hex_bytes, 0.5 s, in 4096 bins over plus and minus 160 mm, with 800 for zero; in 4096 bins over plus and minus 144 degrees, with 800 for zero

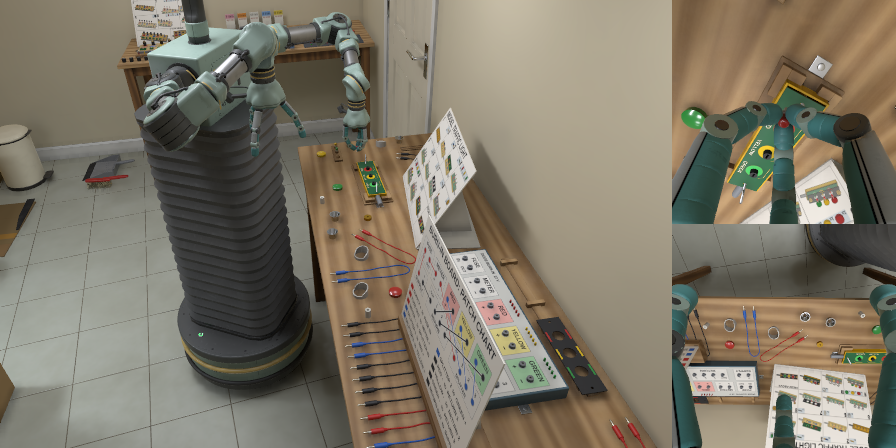R -193 615 1246, 0 100 0, 36 0 93, 142, tips 0 -82 147, 71 41 147, -71 41 147. L 38 919 1755, -1 100 -1, 39 1 92, 5, tips 0 10 146, 9 -5 147, -9 -5 146. Base. Camera 1016, -2 58 81, 100 4 0

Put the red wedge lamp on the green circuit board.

8027F78018008008000008008008008008008008008008006947438B58008017FDFFF800800800800800800800800800800800800
